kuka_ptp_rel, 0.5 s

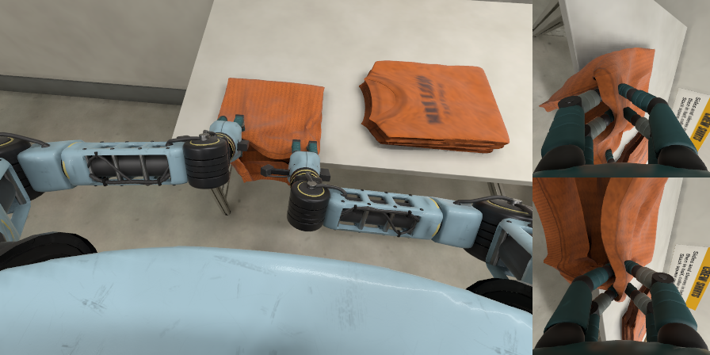R joints 38 32 -89 122 -16 -90 89, 424 -51 862, 81 0 -58, 58 0 81, 1, tips 18 -7 133, 19 10 133, -19 10 133, -19 -7 133. L joints 47 47 -83 133 5 -87 -95, 440 118 900, 73 1 -68, 68 -1 73, 1, tips 19 2 130, 19 -16 130, -19 -10 129, -19 8 129. Torso joints 715. Base. Head 6 66. Camera 112 6 1391, 40 4 -91, 10 -99 0

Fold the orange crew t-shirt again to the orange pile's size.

R: PTP_REL {A1 0.34, A2 -0.04, A3 0.83, A4 0.64, A5 0.79, A6 -0.50, A7 -0.84}
R: GRIP(0.0)
L: GRIP(0.0)
